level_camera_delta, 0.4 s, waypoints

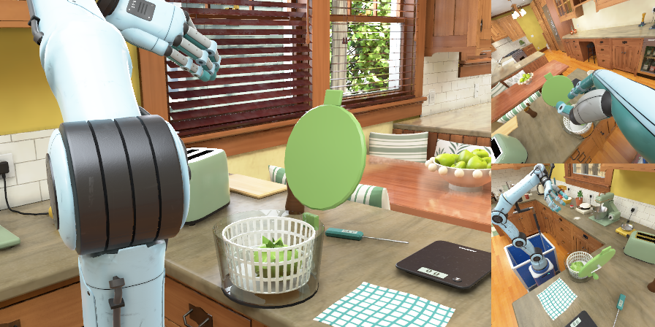R -124 7 915, 11 62 78, 98 6 -20, 41, tips 46 50 143, 28 93 154, 5 125 149, -15 125 145, -33 123 122. Camera 506, -1 22 98, 100 3 0

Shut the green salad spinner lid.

R500500500500500500459t497548462i497472495
